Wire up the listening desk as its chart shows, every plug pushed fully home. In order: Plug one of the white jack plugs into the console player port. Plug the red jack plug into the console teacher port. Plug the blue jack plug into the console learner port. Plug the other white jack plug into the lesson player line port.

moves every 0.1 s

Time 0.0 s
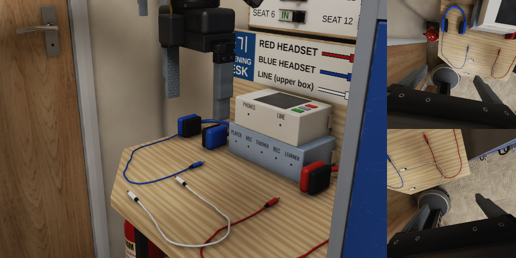C521 R503548379500600500555500416110e485466321 L480529491500600500555500416110e415458493

R500500500500500500460
R499503505501497500460
R499507512501493501460
R498513521503488502460
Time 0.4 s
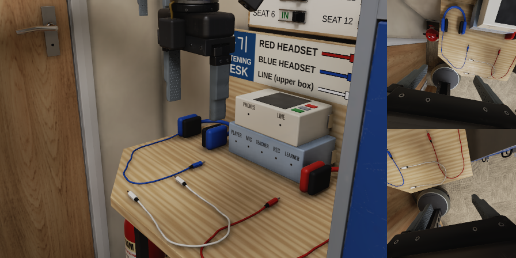C521 R502550382499600501560501420086e486467323 L480529490500600500555500416110e415458493

R497519530504483502460
R495524538505478502460e518513524
R495527543506475502468e521519528
R495529546508473502500e520521529
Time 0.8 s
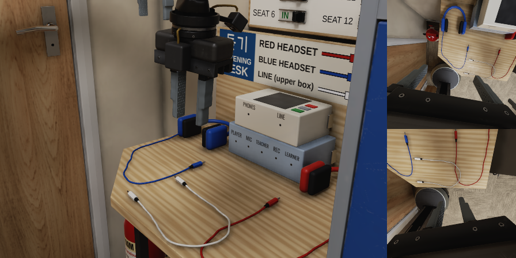C521 R501560398495600507581508442032e493471333 L480529491500600500555500416110e415458493

R496529546508473501500e520526529
R495528546509473500500
R494528546509473500500
R495529546509473499500
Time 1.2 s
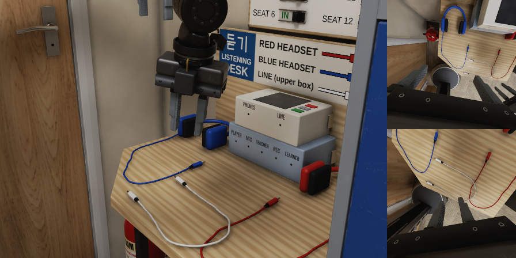C521 R498572416490598515597514478032e500481346 L480529491500600500555500416110e415458493

R495529546509474499500
R496529547510474498500
R496528546511474498500e506520535
R496530545511474497500
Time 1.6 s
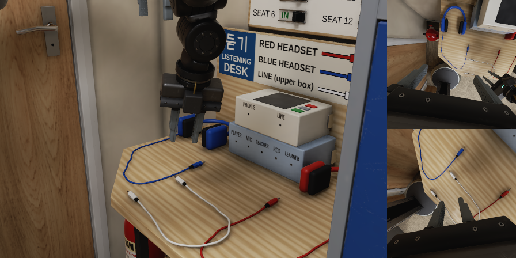C521 R497582432485596522599513511032e504489360 L480529491500600500555500416110e415458493

R495533543511474497500
R496534537511476496500
R497532529510479496500
R499526520508484497500
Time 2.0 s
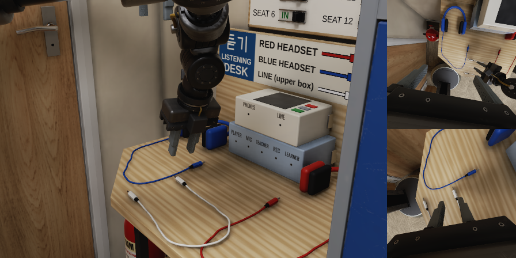C521 R495595447480594529589505544032e505500372 L480529491500600500555500416110e415458493

R499519513506488497500
R500511507503494498500
hold
R500501501
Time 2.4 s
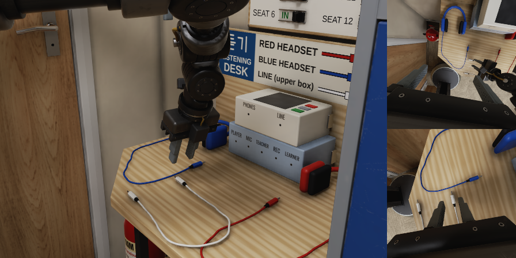C521 R495601451479593532584500554032e505504375 L480529491500600500555500416110e415458493

R500500500501500500500
hold
hold
R500507500
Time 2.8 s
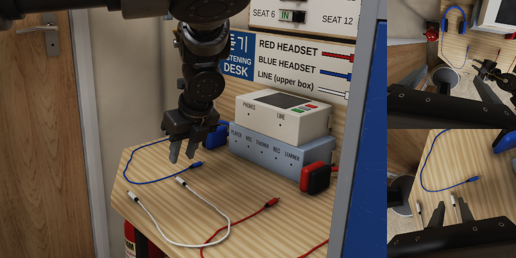C521 R495601451479592533584500554032e505504374 L480529491500600500555500416110e415458493

R500515500e499507507
R500523500e499513508
R500526500500499500500
R500525500
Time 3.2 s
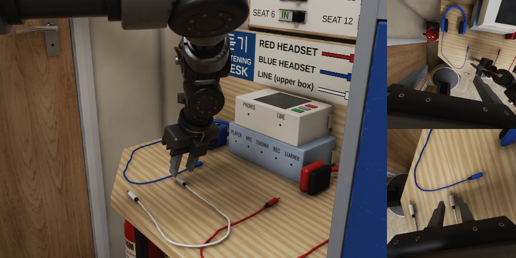C521 R495610451478592532583500555032e505509377 L480529491500600500555500416110e415458493

R500520501
R500514501
R501508500
R500504499
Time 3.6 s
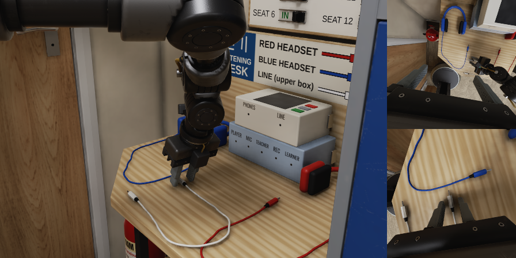C521 R495615451479592532583500555032e505514378 L480529491500600500555500416110e415458493

R500501499500500500468
R500500500
hold
hold
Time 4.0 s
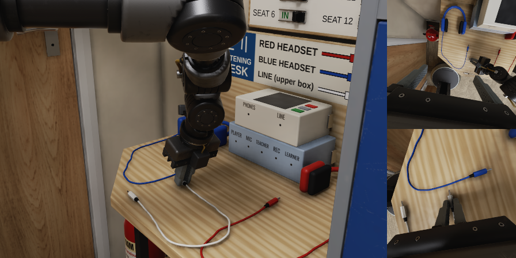C521 R495616451479592532583500555011e505514378 L480529491500600500555500416110e415458493

hold
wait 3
R500498500
R500492502
R501484503499502500500
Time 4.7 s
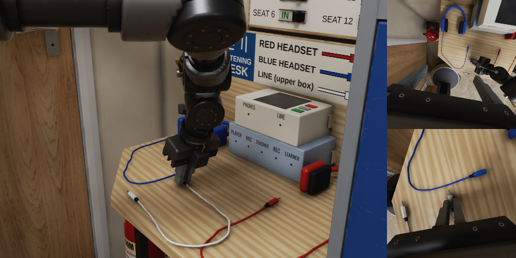C521 R495615451479592532583500555010e505513378 L480529491500600500555500416110e415458493

R504476506497513499500
R507471509494525499500e498478506
R511471517493536499500
R515477524493542498500
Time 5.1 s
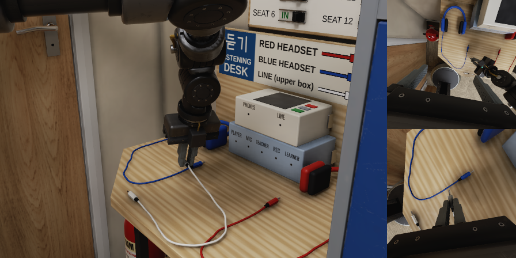C521 R498604455489594531596502528010e505506380 L480529490500600500555500416110e415458493

R518488531496545498500
R520498534498545497500e489504537
R522506535501546497500e487512540
R523509534503546496500e485517540
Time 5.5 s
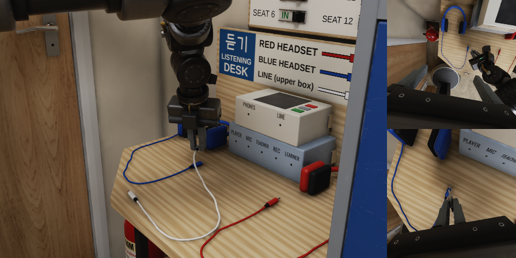C521 R506602468511596528594499466010e500507394 L480529491500600500555500416110e415458493

R526511532506545496500e485521536
R528511529507540496500e483521534
R528509525505526497500
R525507521
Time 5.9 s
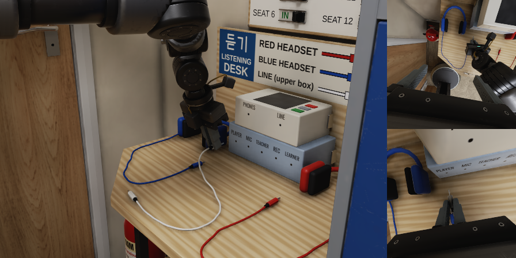C521 R517606480529593524564500423010e494515408 L480529491500600500555500416110e415458493

R518504514
R512502509
hold
hold
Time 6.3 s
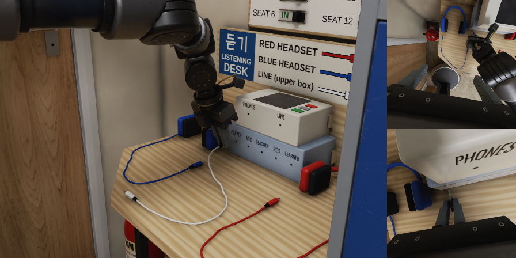C521 R522607484530593524562500422010e491518413 L480529491500600500555500416110e415458493

R500500500
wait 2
R500500501
R502500502
R503500503
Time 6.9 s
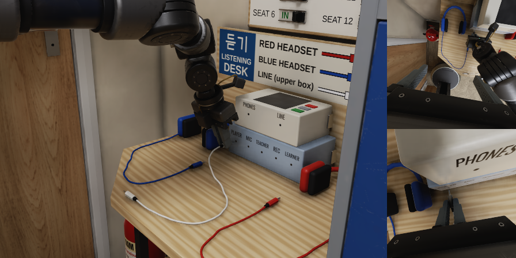C521 R523607485530592524563500422010e490518413 L480529491500600500555500416110e415458493

R504500503
R504500503
R504499503
R505499504
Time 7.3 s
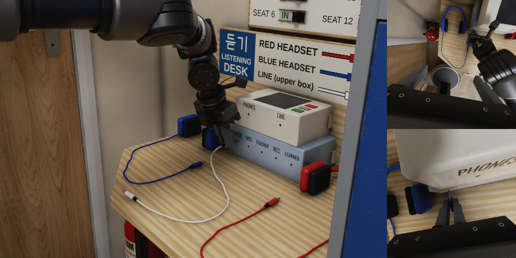C521 R524607486530593524562500422010e489519415 L480529491500600500555500416110e415458493

R505500505
R506500505
R506500505
R506500505
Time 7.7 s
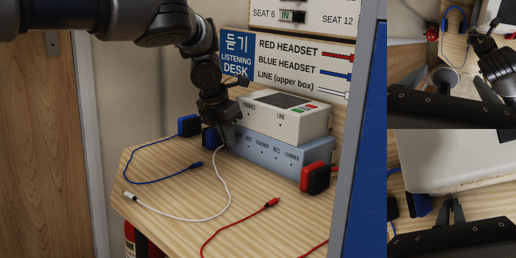C521 R525607487529593523562500422010e488519417 L479529490500600500555500416110e415458493

R508500506
R509500507
R510500507
R509500507
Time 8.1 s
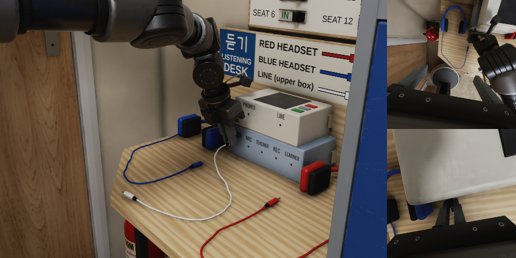C521 R526607488528593522563500422010e486520419 L479529490500600500555500416110e415458493

R510500508
R512499510
R501502501500500500500
hold
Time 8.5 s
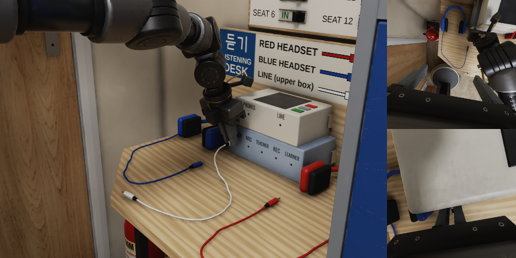C521 R527607488527594522563500422011e484521421 L479528490500600500555500416110e415458493

hold
hold
hold
hold
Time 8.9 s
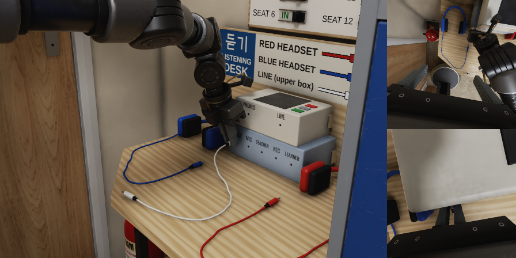C521 R527607488528593522563500422010e485521420 L480529491500600500555500416110e415458493

R498501499
R496501498
hold
hold
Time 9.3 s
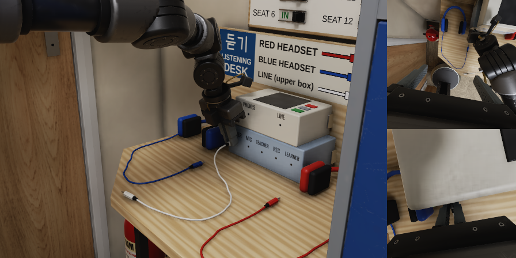C521 R527607488529593523562500422010e486520418 L480529491500600500555500416110e415458493

hold
R497501499
R499501500500500500500
R501501501501500500500
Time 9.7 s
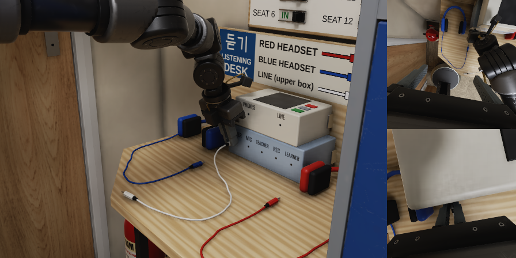C521 R527607488529593523562500422010e486520419 L480529491500600500555500416110e415458493

R502501502
R504501503
R505501505
R507501506
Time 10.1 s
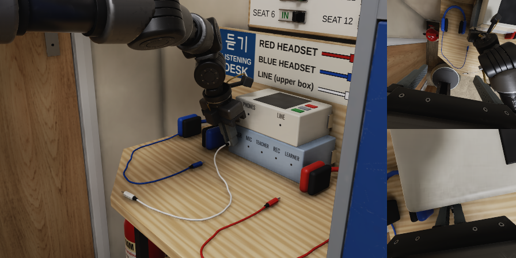C521 R527607488528593523562500422010e485521420 L479529490500600500555500416110e415458493

R509501507
R510501508
R512501509
R513501511502500497500
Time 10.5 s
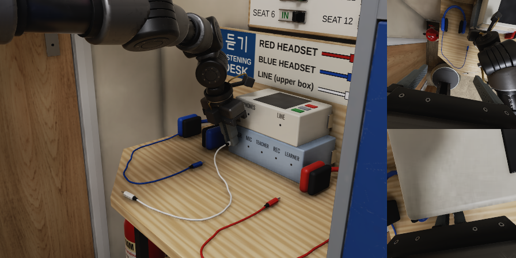C521 R527607488526594521562500422011e483522422 L479528490500600500555500416110e415458493

R514500511
R501502501499500501500
hold
hold
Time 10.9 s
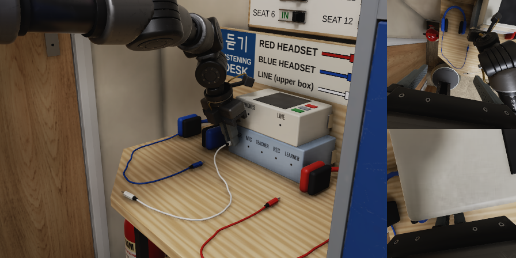C521 R527607489527594522562500422010e484522421 L480529491500600500555500416110e415458493

hold
hold
hold
R500502500
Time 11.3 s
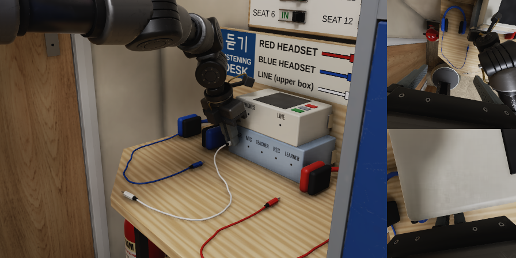C521 R527607489527594522562500422010e484522421 L479529490500600500555500416110e415458493

R499502500
R499502499
hold
L501500500
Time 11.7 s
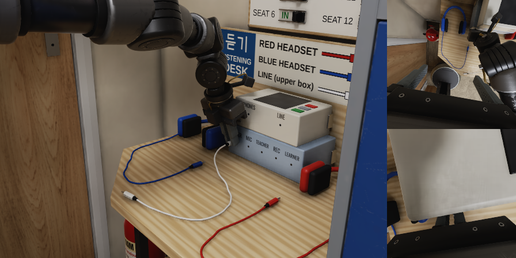C521 R527607489527594522562500422010e484522421 L480529491500600500555500416110e415458493

hold
hold
hold
R499502499499500501521
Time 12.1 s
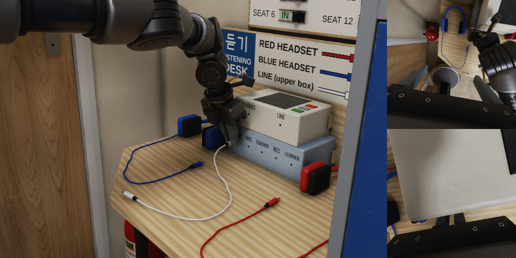C521 R527607489527594522562500422010e484522421 L480529490500600500555500416110e415458493

hold
hold
R500501500
R499498500
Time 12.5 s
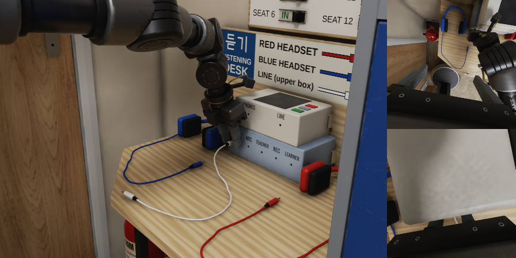C521 R527608488526594521562500422031e484522421 L480529491500600500555500416110e415458493

R496492497 L499500500
R494485492
R496482479
R499482467500499500500
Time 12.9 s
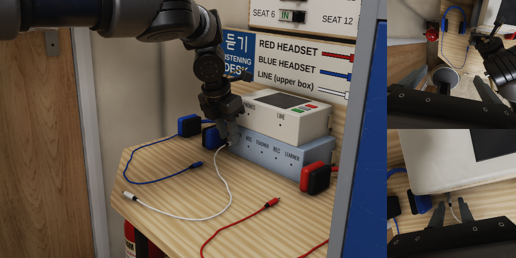C521 R525603485526594521562500422031e489517415 L480529491500600500555500416110e415458493

R507488455e530483450
R513494448501498500500e530487445
R516499446501498500500e525491443
R517499446501498500500
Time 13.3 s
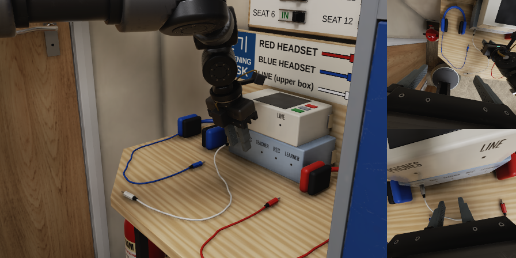C521 R530600463527594523564501424031e501512394 L480529491500600500555500416110e415458493

R517500446500498499500
R517501446500498499500
R517504447
R517508448500498500500e506501453
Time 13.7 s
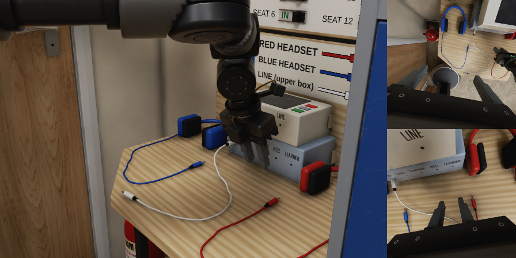C521 R537600444527593524566500425031e506512372 L480529491500600500555500416110e415458493

R514515456500498500500e503505461
R510520467e501509471
R507520477500499500500e500511481
R504515487e500507490
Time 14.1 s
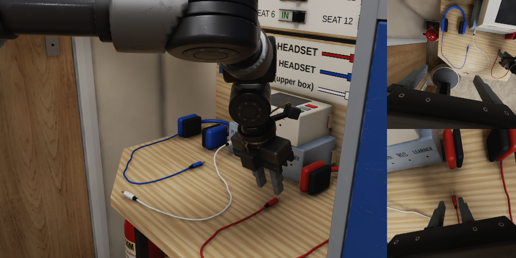C521 R542608428527593525568500427031e507514359 L480529491500600500555500416110e415458493

R502508494 Le500499501
hold
R500499500501500499500
hold
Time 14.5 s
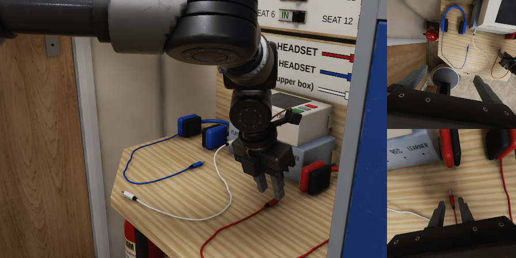C521 R542610428527593525568500427031e507515359 L480529491500600500555500416110e415458493

hold
hold
R500505500
R500510500
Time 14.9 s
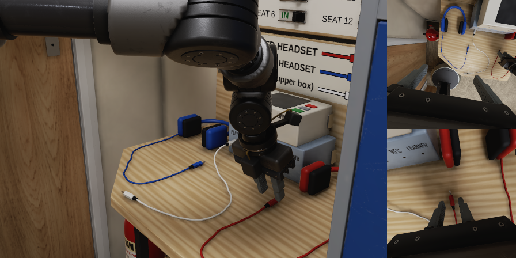C521 R542611428527593525568500427031e507515358 L480529491500600500555500416110e415458493

R500513500
R500512500
R500509500
R499506500
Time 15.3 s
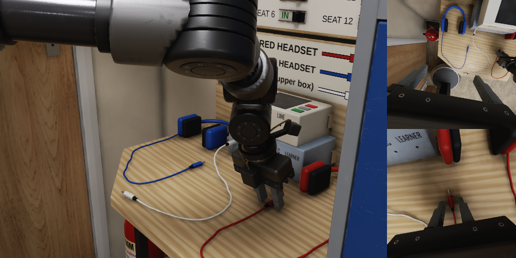C521 R542615427527593525568500427031e507519359 L480529491500600500555500416110e415458493

hold
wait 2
R500500500500500500468
hold
hold
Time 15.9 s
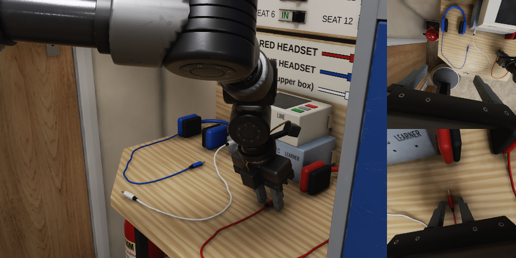C521 R542616427527593525568500427026e507519359 L480529491500600500555500416110e415458493

hold
hold
hold
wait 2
R499495501
